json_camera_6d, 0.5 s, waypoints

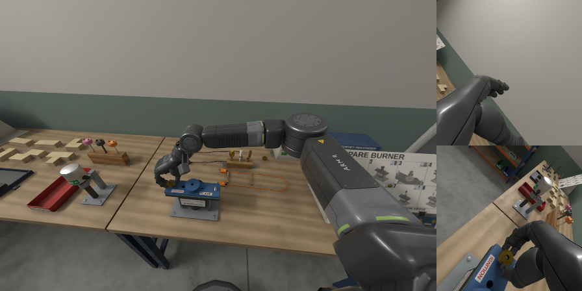R -179 141 548, 0 78 63, -100 3 -4, 20, tips 14 29 124, 24 64 125, 6 64 125, -10 42 57, -22 42 51. L -264 -132 134, 50 -48 72, 84 47 -27, 96, tips 15 12 123, 21 -106 124, 4 -106 125, -13 -107 122, -28 -104 102. Base. Head -15 38. Camera 1430, 1 -78 -63
{"right": {"position": [-0.179, 0.141, 0.548], "rotation": [0.050, 0.629, -0.776, -0.999, 0.030, -0.040], "gripper": 0.020, "thumb": [0.014, 0.029, 0.124], "index": [0.024, 0.064, 0.125], "middle": [0.006, 0.064, 0.125], "ring": [-0.010, 0.042, 0.057], "little": [-0.022, 0.042, 0.051]}, "left": {"position": [-0.264, -0.132, 0.134], "rotation": [0.214, -0.742, -0.635, 0.841, 0.471, -0.267], "gripper": 0.096, "thumb": [0.015, 0.012, 0.123], "index": [0.021, -0.106, 0.124], "middle": [0.004, -0.106, 0.125], "ring": [-0.013, -0.107, 0.122], "little": [-0.028, -0.104, 0.102]}, "base": [0.000, 0.000, 0.000], "head": [-0.262, 0.662]}

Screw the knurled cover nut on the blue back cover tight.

{"right": {"position": [-0.181, 0.140, 0.548], "rotation": [-0.651, 0.473, -0.594, -0.759, -0.413, 0.503], "gripper": 0.006, "thumb": [0.018, 0.043, 0.120], "index": [0.022, 0.057, 0.123], "middle": [0.006, 0.056, 0.122], "ring": [-0.011, 0.042, 0.056], "little": [-0.021, 0.042, 0.051]}, "left": {"position": [-0.264, -0.133, 0.134], "rotation": [0.216, -0.741, -0.635, 0.841, 0.472, -0.264], "gripper": 0.096, "thumb": [0.015, 0.012, 0.123], "index": [0.021, -0.106, 0.124], "middle": [0.004, -0.106, 0.125], "ring": [-0.013, -0.107, 0.122], "little": [-0.028, -0.104, 0.102]}, "base": [0.000, 0.000, 0.000], "head": [-0.262, 0.662]}
